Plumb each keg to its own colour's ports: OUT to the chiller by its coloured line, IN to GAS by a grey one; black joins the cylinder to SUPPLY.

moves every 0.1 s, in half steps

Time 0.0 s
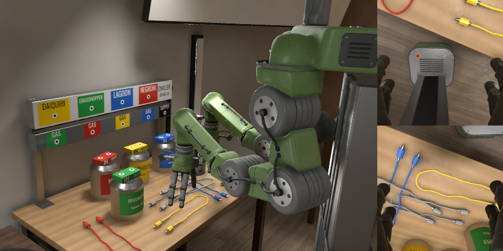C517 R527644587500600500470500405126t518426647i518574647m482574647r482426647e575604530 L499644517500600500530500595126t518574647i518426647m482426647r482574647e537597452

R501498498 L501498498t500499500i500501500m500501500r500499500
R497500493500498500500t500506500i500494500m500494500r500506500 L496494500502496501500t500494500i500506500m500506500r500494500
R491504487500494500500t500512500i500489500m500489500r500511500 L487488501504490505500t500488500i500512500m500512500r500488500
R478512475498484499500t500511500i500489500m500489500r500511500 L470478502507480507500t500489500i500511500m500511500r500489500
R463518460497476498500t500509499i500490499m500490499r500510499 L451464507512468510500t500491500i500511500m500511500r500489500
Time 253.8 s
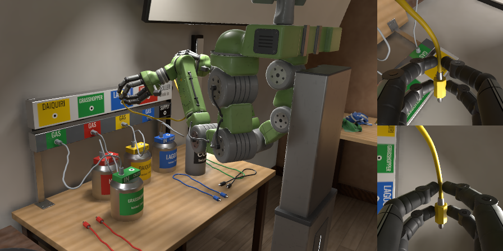C517 R488544623401486506514401494002t518492648i518510648m482515646r482487646e578619590 L440573571412546490463419455003t518508647i518489648m482486646r482514646e519598527

B507507500
B507507500
B507507500
B507507499
B507507500
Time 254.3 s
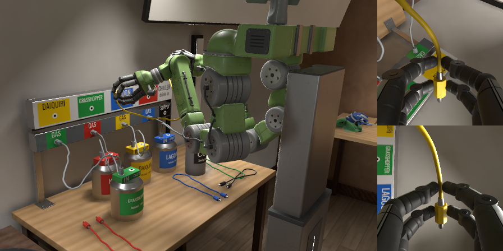C517 R484544622401486506514401494002t518492648i518510648m482515646r482487646e572619589 L435573571412546490463419455003t518508647i518489648m482486646r482514646e513598526

B507507500
B506506500
B505505500
B505505500
B505504500
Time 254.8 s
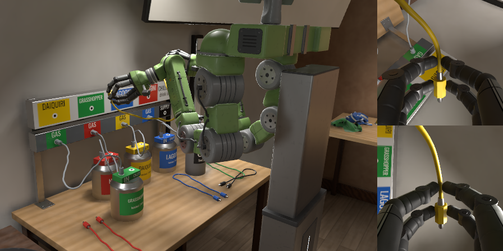C517 R479544622401486506514401494002t518492648i518510648m482515646r482487646e568619589 L431573570412546490463419455003t518508647i518489648m482486646r482514646e509598526

B504504500
B503503500
B503503500
B503502500
B502502500
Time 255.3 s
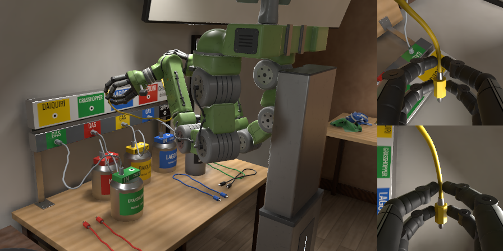C517 R477544622401486506514401494002t518492648i518510648m482515646r482487646e565619589 L429573570412546490463419455003t518508647i518489648m482486646r482514646e506598526

hold
hold
B500501500
B501501500
B502502500
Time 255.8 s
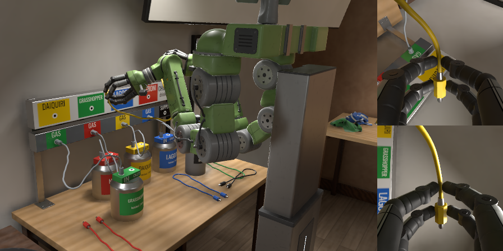C517 R477544622401486506514401494002t518492648i518510648m482515646r482487646e565619589 L428573570412546490463419454003t518508647i518489648m482486646r482514646e506598525

L499500497 B503503500
B504504500
B505505500
B506505500
B506506500
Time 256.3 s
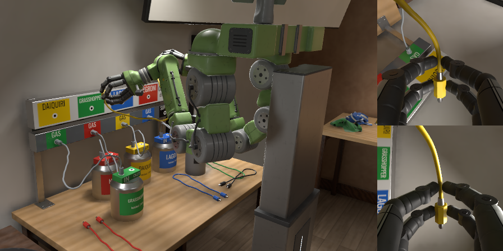C517 R473544621401486506514401494002t518492648i518510648m482515646r482487646e562619588 L425573570412546490463419455003t518508647i518489648m482486646r482514646e502598525

B507507500
B507507500
B507507500
B507507500
B508508500
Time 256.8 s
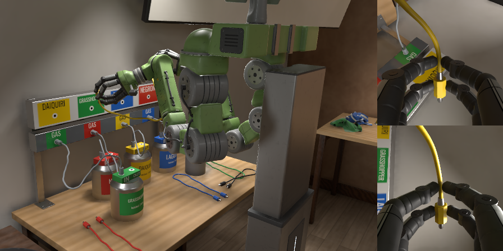C517 R467544621401486506514401494002t518492648i518510648m482515646r482487646e556619588 L419573569412546490463419455003t518508647i518489648m482486646r482514646e497598524

B508507500
B507507499
B507507499
B507507500
B506506501
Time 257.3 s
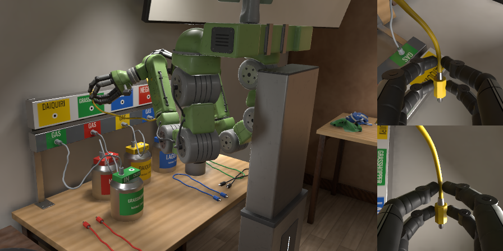C517 R462544620401486506514401494002t518492648i518510648m482515646r482487646e551619587 L414573568412546490463419455003t518508647i518489648m482486646r482514646e492598524

B505505500
B505505500
B504504500
B503503500
B502502500
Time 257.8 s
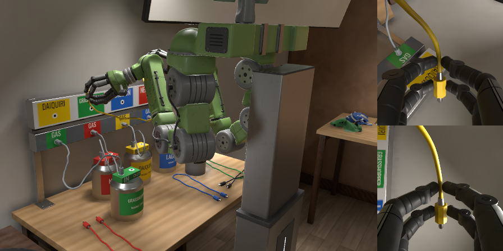C517 R459544620401486506514401494002t518492648i518510648m482515646r482487646e548619587 L411573568412546490463419455003t518508647i518489648m482486646r482514646e489598523

hold
hold
hold
L493502503502498497500
L481506512505494492500
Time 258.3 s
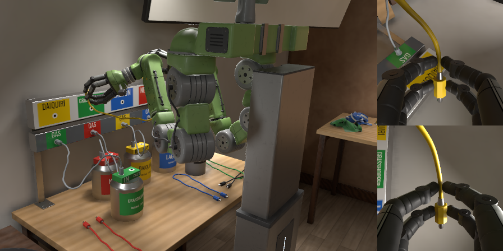C517 R459544620401486506514401494002t518492648i518510648m482515646r482487646e547619587 L410573569413547489462420453003t518508647i518489648m482486646r482514646e488597524

L462514523505488484500
L447522533507482478500
L441526538503476473500
L444530540498472470500
L457536542490470470500i500528485
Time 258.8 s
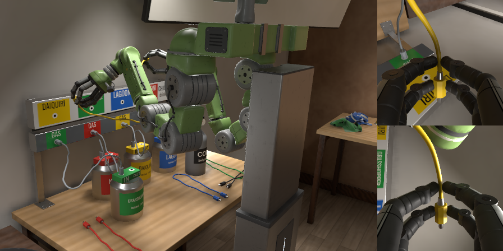C517 R459545620401486506514401494002t518492648i518510648m482515646r482487646e547619587 L396581578430566472457430444003t519508647i518489648m482486646r482514646e475584538

L470542540485468472500
L478544531481470474500
L478546517481474478500
L469550493487484487500
L461552476
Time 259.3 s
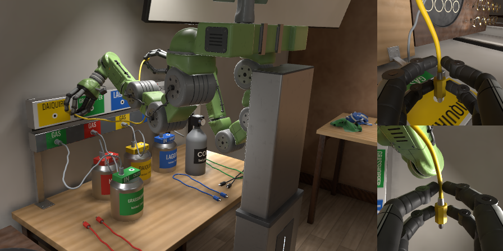C517 R459545620401486506514401494002t518492648i518510648m482515646r482487646e547619587 L390593583451570448456429445003t519507647i518489648m482486646r482514646e462567552

L466542472
L481524478
L494510487
L500502496
hold
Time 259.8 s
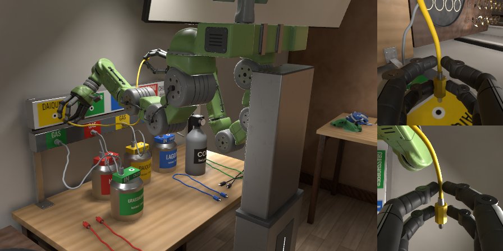C517 R459544620401486506514401494002t518492648i518510648m482515646r482487646e547619587 L384599579451570448456429445003t519507647i518489648m482486646r482514646e459573550

hold
hold
hold
R499498494
R500498493 L501498494
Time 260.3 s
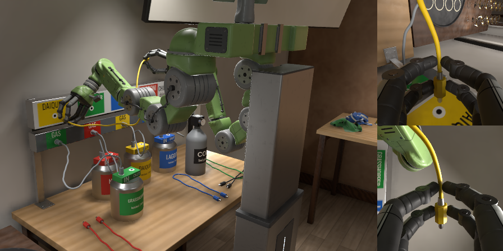C517 R459544620401486506514401494002t518492648i518510648m482515646r482487646e547619587 L384599579451570449456429445003t519507647i518489648m482486646r482514646e459573550

hold
hold
hold
L493498507497500493500
L486496515493500489500t500472483i500540474m500536479r500464479
L484494514t500462472i500552455m500548462r500452462
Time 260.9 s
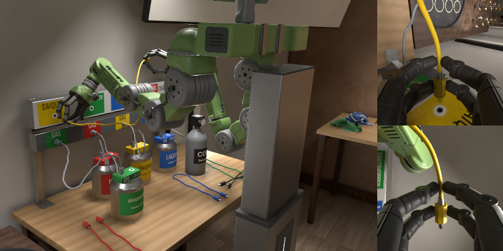C517 R459544619401486506514401494002t518492648i518510648m482515646r482487646e547619586 L383599580454571446453430447003t519507647i518489648m482486646r482513646e457568553

L486498510t500461470i500553453m500549460r500451460
L489498507
L491496504i500553453
L492496505
L492498505
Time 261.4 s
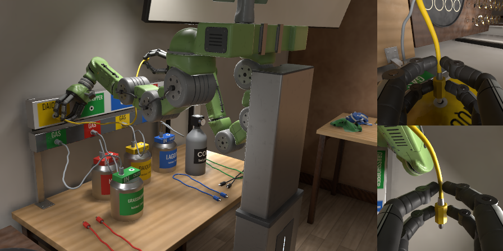C517 R459544619401486506514401494002t518492648i518510648m482515646r482487646e547619586 L379599583455571446453430447002t518506647i518489648m482486646r482513646e454564556

L492498505
L492500505
hold
hold
hold
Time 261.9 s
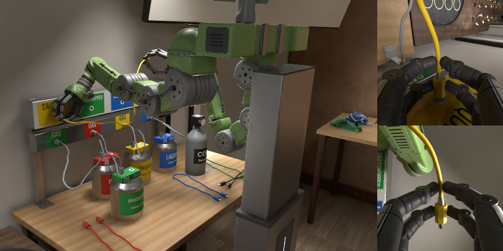C517 R459544619401486506514401494002t518492648i518511648m482515646r482487646e547619586 L378599584455571446453430447002t518506647i518489648m482486646r482513646e452562557

Lm500549460
R501498498
L498498503
L492496509
L490496512
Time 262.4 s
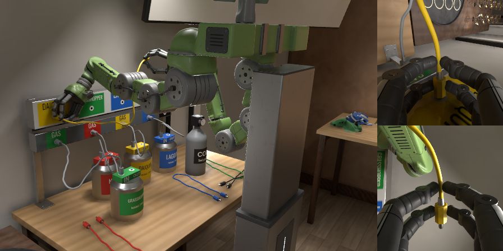C517 R459544619401486506514401493002t518492648i518511648m482515646r482487646e547619587 L377599585455571446453430447002t518506647i518489648m482487646r482513646e452560558

L490496512
L488496511
L487496513
L488496511
L491496511
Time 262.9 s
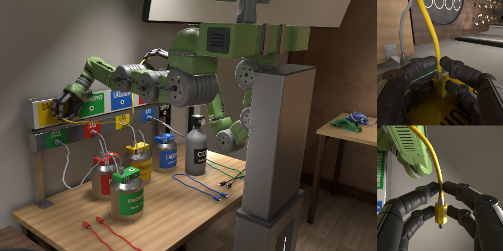C517 R459544619401486506514401493002t518492647i518511648m482515646r482487646e547619587 L376599586456571445453430447002t518506646i518489648m482487646r482513646e450554559

hold
hold
hold
L495500504500502500500
L497498505502504501500t500466476i500549461m500544468r500456468
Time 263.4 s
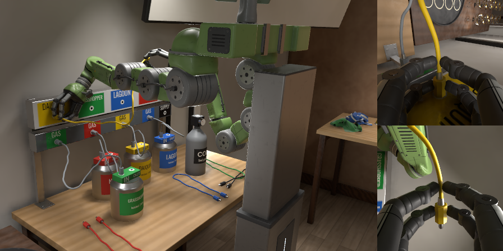C517 R459544619401486506514401493002t518492647i518511648m482515646r482487646e547619587 L376599586456571445453430447002t518506646i518489648m482487646r482513646e450553559

Lt500471482i500544470m500539476r500462476
Lt500474485i500540475m500535480r500466480
Lt500476487i500537478m500532483r500469483
Lt500477487i500535480m500530484r500471484
Lt500479488i500533481m500528485r500473485
L497498505t500480489i500531483m500526487r500474487
